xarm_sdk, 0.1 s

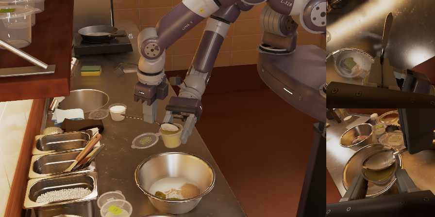R 491 72 144, 52 70 -49, 76 -64 -11, 56. L 550 39 195, 1 -15 -99, -61 -78 11, 6. Camera 697 916 676, -18 -87 -46, -98 21 0
right.set_servo_cartesian([490.7, 72.4, 143.8, -166.8, -60.1, 38.5])
right.set_gripper_position(509)
left.set_servo_cartesian([550.0, 38.7, 195.2, 173.4, -5.6, -37.5])
left.set_gripper_position(52)

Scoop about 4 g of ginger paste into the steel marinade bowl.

right.set_servo_cartesian([490.6, 72.5, 144.0, -167.0, -60.2, 38.7])
right.set_gripper_position(440)
left.set_servo_cartesian([549.5, 39.4, 201.3, 172.7, -5.3, -38.0])
left.set_gripper_position(0)
